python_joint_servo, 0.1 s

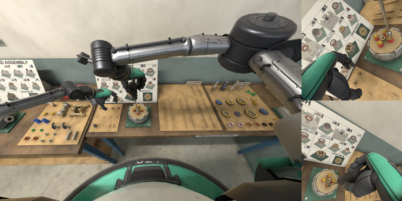R joints 97 8 -95 104 63 -104 118, 405 61 275, 0 -1 -100, 90 -43 0, 23, tips 15 28 124, 21 66 126, 4 67 125, -12 61 122, -27 63 110. L joints 63 70 -85 111 68 -38 10, 446 216 114, -1 0 -100, -80 60 1, 60, tips 15 -9 124, 23 -84 126, 6 -84 125, -10 -41 66, -21 -39 59. Torso joints 409. Base. Head -3 51. Camera 79 -4 594, 62 -3 -78, -5 -100 0
right.servo_j([1.691, 0.146, -1.651, 1.813, 1.103, -1.814, 2.057])
right.gripper.move(0.023)
right.move_thumb(0.015, 0.028, 0.124)
right.move_index(0.021, 0.066, 0.126)
right.move_middle(0.004, 0.067, 0.125)
right.move_ring(-0.012, 0.061, 0.122)
right.move_little(-0.027, 0.063, 0.110)
left.servo_j([1.100, 1.220, -1.491, 1.940, 1.184, -0.656, 0.172])
left.gripper.move(0.060)
left.move_thumb(0.015, -0.009, 0.124)
left.move_index(0.023, -0.084, 0.126)
left.move_middle(0.006, -0.084, 0.125)
left.move_ring(-0.010, -0.041, 0.066)
left.move_little(-0.021, -0.039, 0.059)
torso.move(0.409)
base.move(0.000, 0.000, 0.000)
head.move(-0.051, 0.888)

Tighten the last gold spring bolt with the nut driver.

right.servo_j([1.691, 0.141, -1.655, 1.809, 1.102, -1.817, 2.053])
right.gripper.move(0.008)
right.move_thumb(0.016, 0.037, 0.122)
right.move_index(0.020, 0.059, 0.124)
right.move_middle(0.004, 0.062, 0.123)
right.move_little(-0.028, 0.063, 0.110)
left.servo_j([1.099, 1.220, -1.491, 1.938, 1.186, -0.654, 0.169])
left.move_ring(-0.010, -0.040, 0.066)
head.move(-0.053, 0.886)
